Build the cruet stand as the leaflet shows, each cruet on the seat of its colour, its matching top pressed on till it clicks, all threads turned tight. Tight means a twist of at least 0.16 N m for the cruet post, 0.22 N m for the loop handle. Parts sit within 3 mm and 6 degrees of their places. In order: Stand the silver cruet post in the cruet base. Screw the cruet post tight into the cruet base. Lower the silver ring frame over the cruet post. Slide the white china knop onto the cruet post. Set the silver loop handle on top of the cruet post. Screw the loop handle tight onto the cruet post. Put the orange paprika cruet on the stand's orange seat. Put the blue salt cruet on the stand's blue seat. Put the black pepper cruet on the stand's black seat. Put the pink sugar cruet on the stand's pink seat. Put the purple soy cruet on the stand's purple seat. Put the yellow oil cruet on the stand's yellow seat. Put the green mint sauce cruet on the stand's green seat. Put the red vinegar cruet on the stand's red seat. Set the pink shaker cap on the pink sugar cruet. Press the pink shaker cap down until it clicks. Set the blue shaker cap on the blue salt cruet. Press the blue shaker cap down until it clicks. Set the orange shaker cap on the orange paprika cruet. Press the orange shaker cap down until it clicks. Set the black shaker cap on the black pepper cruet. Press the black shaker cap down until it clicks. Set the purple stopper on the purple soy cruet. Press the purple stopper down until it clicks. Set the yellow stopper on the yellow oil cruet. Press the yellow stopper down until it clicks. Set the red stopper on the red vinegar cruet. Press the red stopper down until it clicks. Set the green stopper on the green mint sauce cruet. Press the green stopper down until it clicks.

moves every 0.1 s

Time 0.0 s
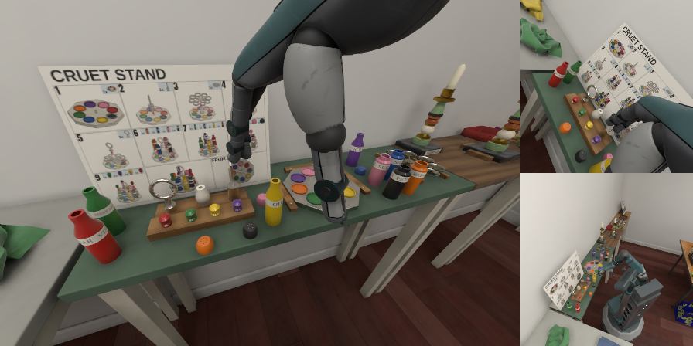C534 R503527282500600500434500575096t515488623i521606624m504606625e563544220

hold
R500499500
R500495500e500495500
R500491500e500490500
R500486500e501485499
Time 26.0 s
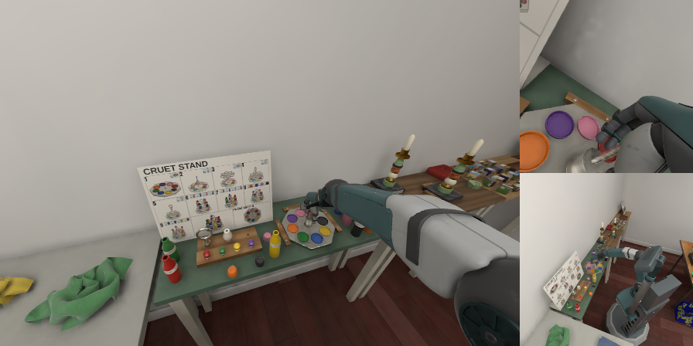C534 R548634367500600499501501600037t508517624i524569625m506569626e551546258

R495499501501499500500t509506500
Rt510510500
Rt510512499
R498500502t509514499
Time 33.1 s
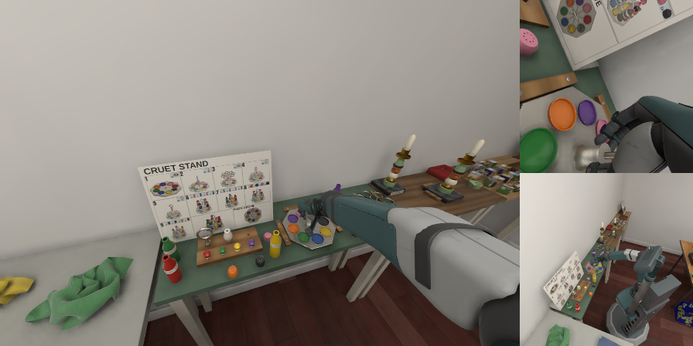C534 R548635363531594516454500589021t515528624i524564625m506565625e551544252

R501499500499505504500t503530489i498486496m500486495
R503499501497510508500t503530488i498486495m500486494
R503498501495516512500t504532487i498485495m500485494
R504499501495521515500t505535485i497484494m499483493
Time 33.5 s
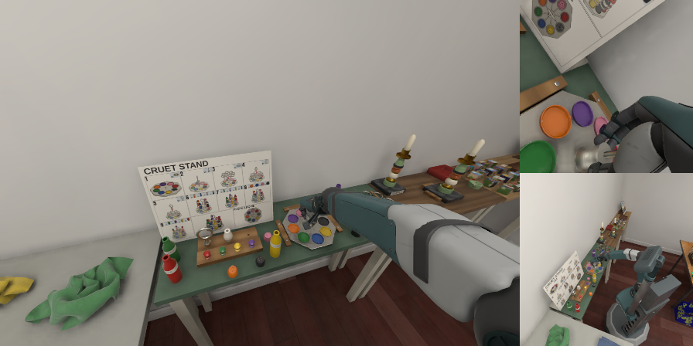C534 R548635363520598506471500596021t513528624i524563625m507565625e551545253

R505499501496524517500
R505499501497526518500
R506499500499527518500t509534485m499482492
R506499499501526518500
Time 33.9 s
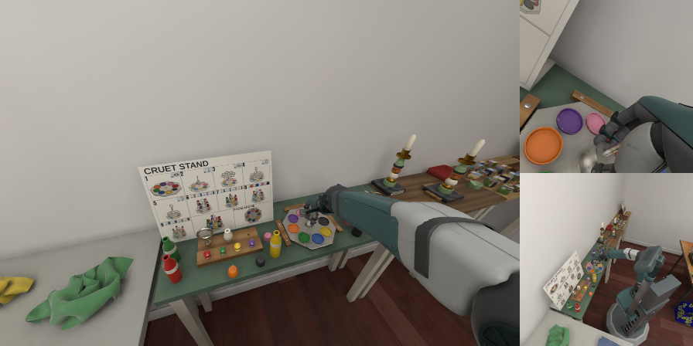C534 R548635363495600501508499600019t509530623i525562625m506566625e552545254

R506499499502525518500
R506499498504524517500t513533486
R505500497505522516500
R505500497505519514500t516533486i496484493
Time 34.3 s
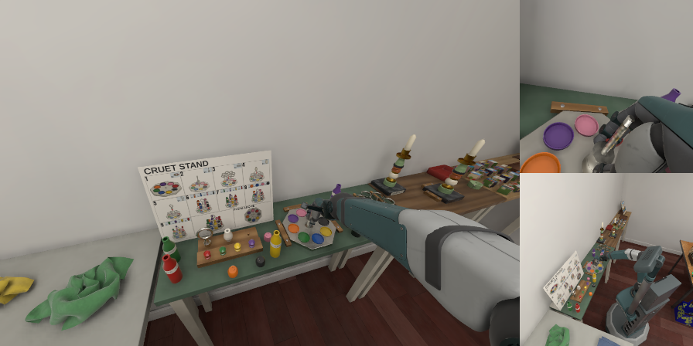C534 R548635363473596512539500592019t508531623i525563625m507566625e552544252

R504500498504512509500
hold
Rt518532486i496482492
hold
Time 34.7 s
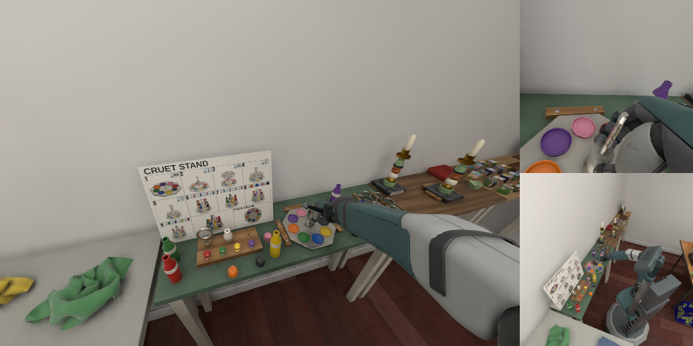C534 R549635363469594516545500589019t507531623i524564625m507566625e552544251

Rt515525491i497486495m499485494
R501499499t505509498i499494498m500495498
Rt499499500i500501500m500501500
R501498500t499497500i500502500m500504500
R501499500499499499500t499495500i500504500m500505500
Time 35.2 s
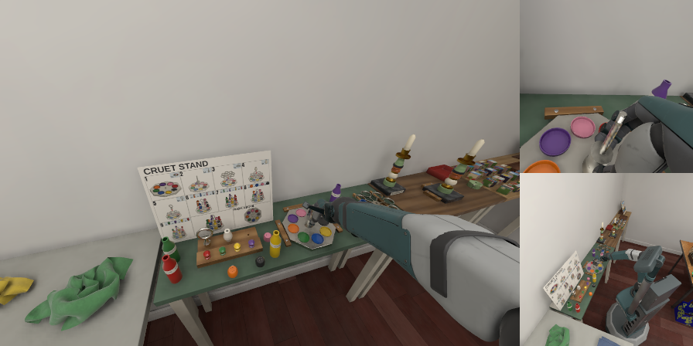C534 R549635363469594516545500589024t507529623i524567626m507568625e552544250

R500499501497490492500t504491501i500507500m500508500
R498500502494480484500t506493501m500504500
R497500502494475481500t506496501i499503500m500501500
R496500501496473480500t504499500
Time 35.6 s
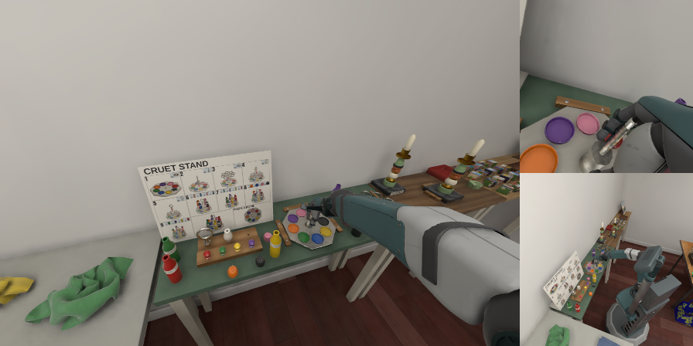C534 R549635363485599504522499597037t512521624i524573626m507574625e552545253

R496500500498473481500t503500500
R496500500500473481500i500499500
R496501499502473481500
R496500499503474482500
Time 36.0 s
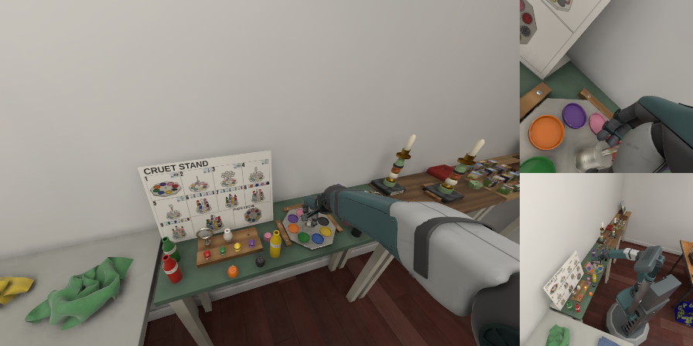C534 R548635363513599503482499598037t515521624i524572626m507573625e551545254

R498500499502484488500
R499500499501494496500
hold
hold
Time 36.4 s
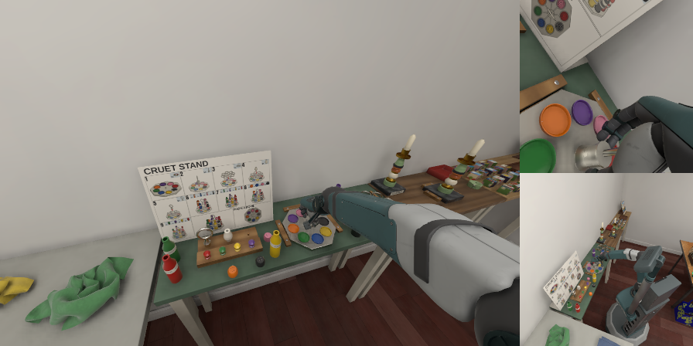C534 R548635363523597508468500595037t515521624i524572626m507573625e551545253

Rt500504500i500494500m500495500
hold
Rt500504500i500494500m500495500
Rt500504500i500494500m500495500
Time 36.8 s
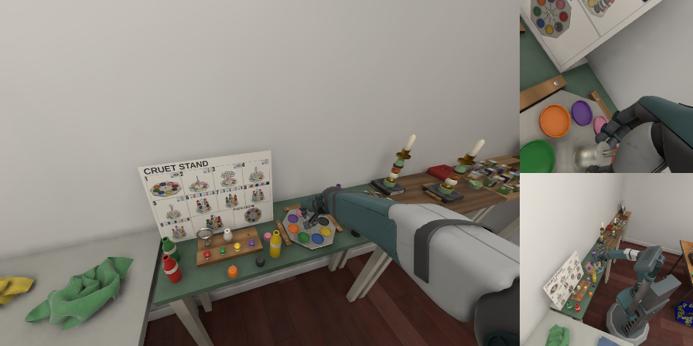C534 R548635363522597508468500595028t515525624i524567626m507568625e551545253

Ri500499499m500495500
Rt500503500i500500499m499500500
Rt500504499i499494499m500497499
Rt501517495i498487497m499491496
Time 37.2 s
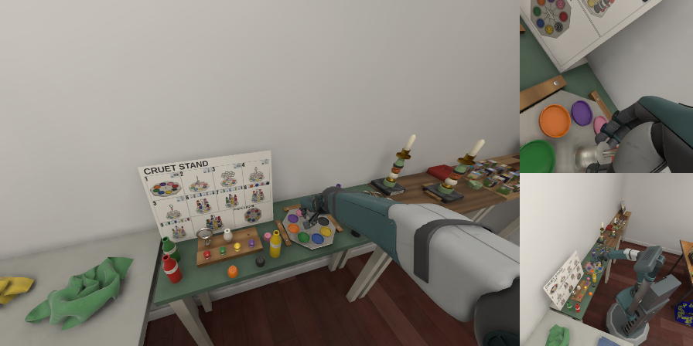C534 R548635363522597508468500595024t515527624i524566626m506567626e551545253

R500500500500501501500t502524492i498484496m500486495
R501500500499505504500t503525491i498484495m499486494
R502500501498511508500t503527490i498484494m500486494
R503499501497517512500t504530488i497483494m499485493
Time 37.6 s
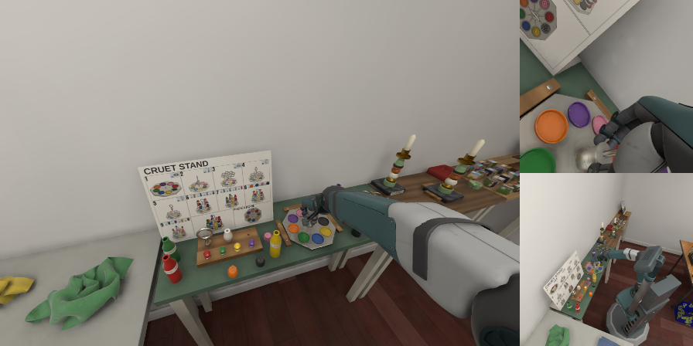C534 R548635364515599504479499598021t513528624i525563625m507565625e551545254

R504499500497521515500t506533486i497482493m499483492
R505499500499524517500i496483494m499483493
R505499500501526518500
R505500499502526519500t511532487
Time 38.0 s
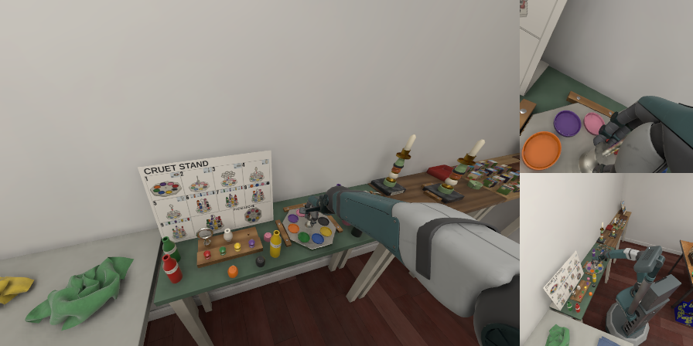C534 R548635364491600502514499599019t507530623i525562625m507566625e552545254

R506500498503525518500
R506500498502516512500t516531487m498481492
R505500499501507505500
Rt519530487i496482492
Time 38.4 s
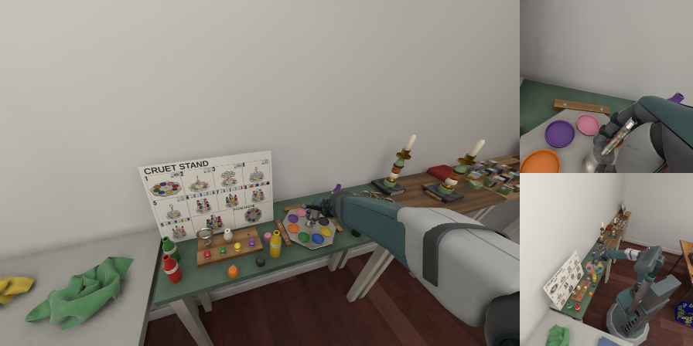C534 R548635364478597508533500595018t506531622i525563626m506566625e552544252

hold
Rt515524492i497486495m500486494
R503499499t505508499i499495499m500495499
Rt499499500i500501500m500501500
Rt499497500i499503500m499503500
R501499500t499495500i499505500m500505500
